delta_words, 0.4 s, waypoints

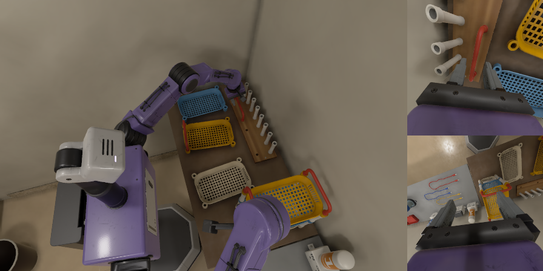R 88 653 73, 0 100 0, -15 0 99, 94. L 162 1100 805, 25 97 7, -93 26 -27, 41. Base. Camera 2051, -2 88 47, 100 2 0

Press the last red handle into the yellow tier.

R right 0 L right 3 down 10 away 3 tipaway 0 B500500500
